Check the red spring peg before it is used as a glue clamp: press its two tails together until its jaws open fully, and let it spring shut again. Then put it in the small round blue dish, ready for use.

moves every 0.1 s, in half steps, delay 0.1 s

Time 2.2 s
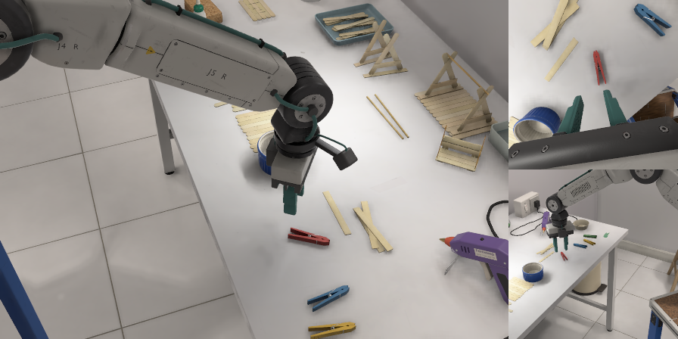C545 R515695427499600500468500405035

R504518500
hold
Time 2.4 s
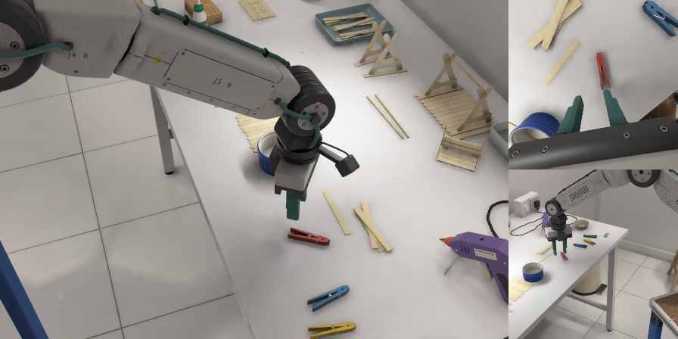C545 R516698428500600500468500405035

hold
hold
hold
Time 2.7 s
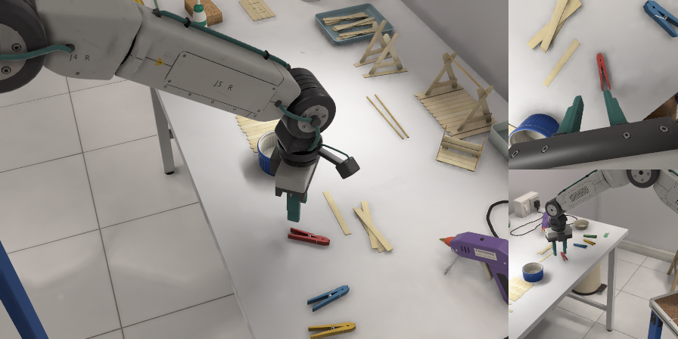C545 R516698428500600500468500405035

R494502491
R490508482
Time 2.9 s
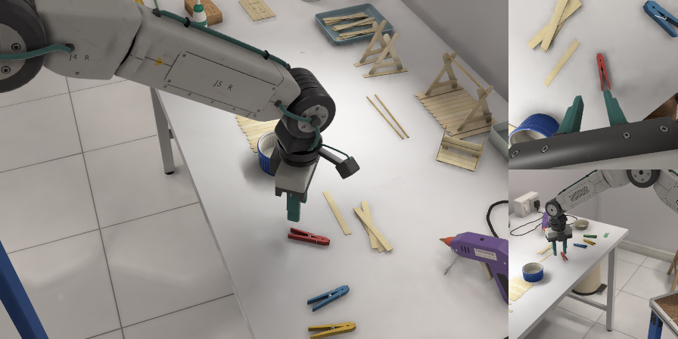C545 R516698427500600500468500405035

R487518476
R487528476
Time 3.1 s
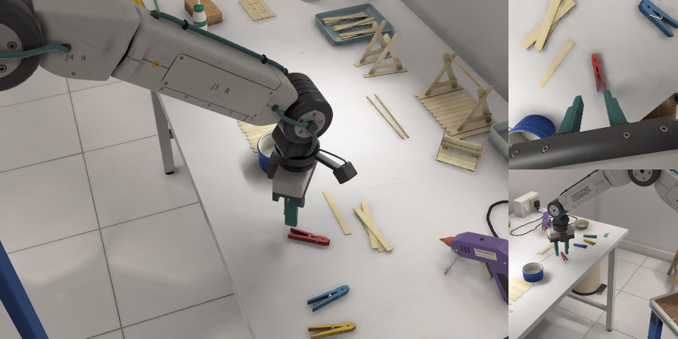C545 R515700425500600500468500405035

R492532483
R497532493
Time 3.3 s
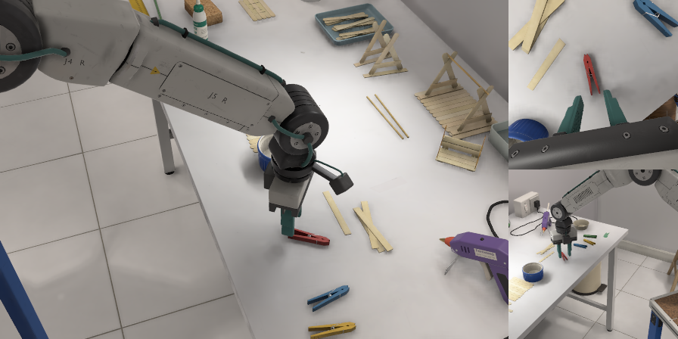C545 R513703422500600500468500405035

R498526499
R500516500
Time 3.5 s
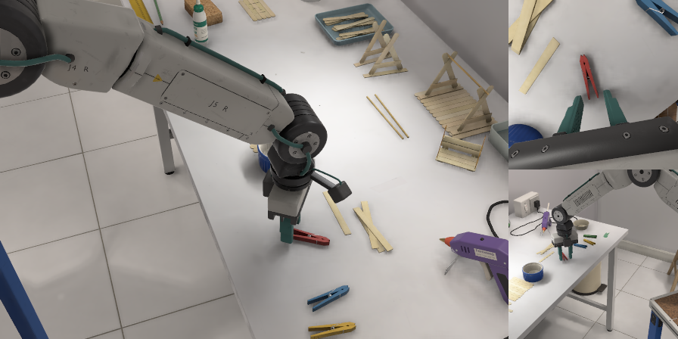C545 R513707422500600500468500405035

hold
R500500500
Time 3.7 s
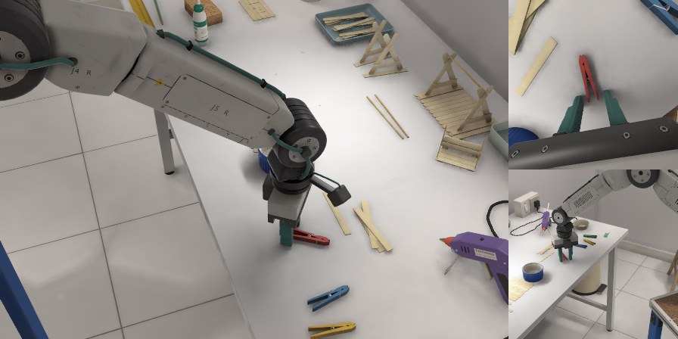C545 R513708422500600500468500405035

hold
hold
R500500500500500500465
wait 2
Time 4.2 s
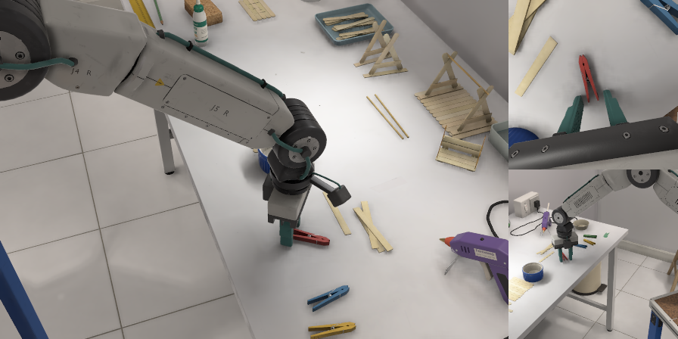C545 R513708422500600500468500405035

hold
hold
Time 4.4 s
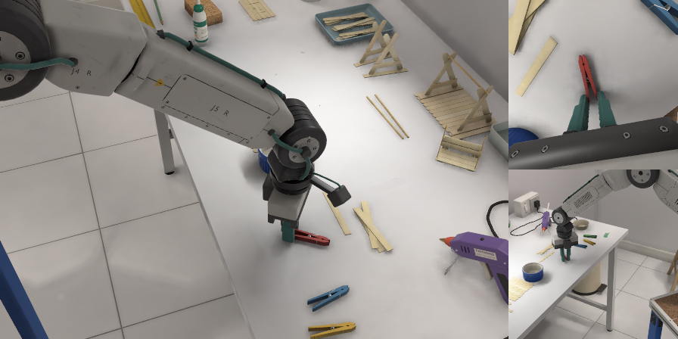C545 R513708422500600500468500405008

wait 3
R500498500500500500523
hold
hold
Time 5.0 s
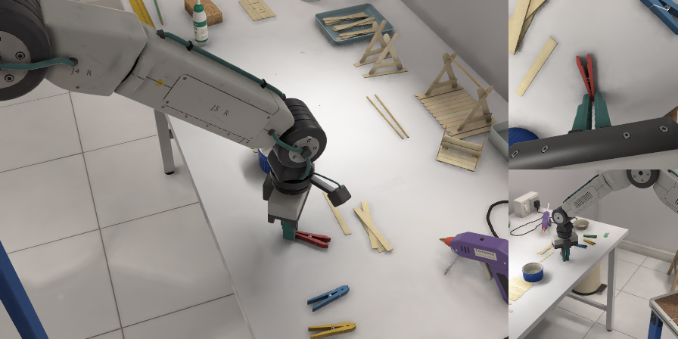C545 R513708422500600500468500405007

hold
hold
